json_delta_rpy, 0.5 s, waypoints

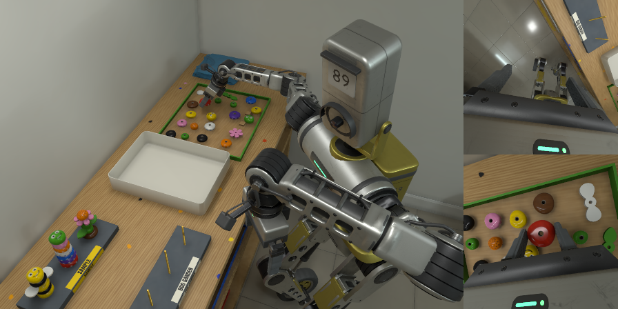R 212 -778 64, 39 -31 -87, -63 -78 0, 54. L 358 186 400, 0 0 -100, 0 -100 0, 110. Base. Camera 563 589 1069, -24 -69 -69, -95 33 1

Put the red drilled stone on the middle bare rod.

{"right": {"position": {"x": 136.1, "y": 131.9, "z": 44.0}, "rotation": {"roll": 0.1, "pitch": 0.0, "yaw": 8.0}, "grip": 0.42}, "left": {"position": {"x": 0.1, "y": 0.1, "z": 0.0}}}
